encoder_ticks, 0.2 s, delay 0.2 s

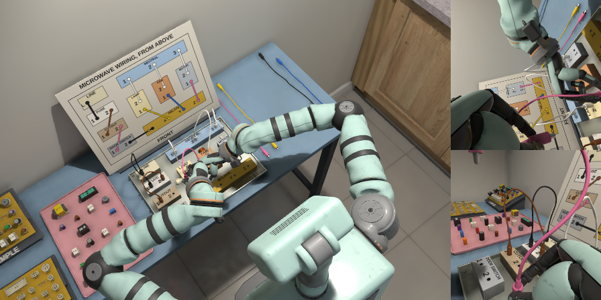R joints 83 54 -80 102 110 -30 41, 490 -1 99, -36 55 -76, 82 57 2, 1, tips 13 29 104, 14 49 105, 6 38 52. L joints 88 46 -50 131 88 -122 66, 466 49 254, 56 35 -75, -58 81 -5, 2, tips 13 -28 104, 13 -48 105, 6 -38 53. Torso joints 233. Base. Camera -22 191 1289, 42 -23 -88, -58 -81 -6
2994,2663,1139,3210,3302,1705,2515,1,13,29,104,14,49,105,6,38,52,3044,2573,1481,3539,3051,659,2801,2,13,-28,104,13,-48,105,6,-38,53,233,0,0,2048

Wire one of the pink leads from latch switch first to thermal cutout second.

2981,2667,1151,3204,3322,1698,2490,0,14,41,100,15,37,101,6,38,52,3049,2559,1474,3523,3047,658,2799,0,14,-40,100,15,-36,100,6,-38,53,233,-30,79,2046
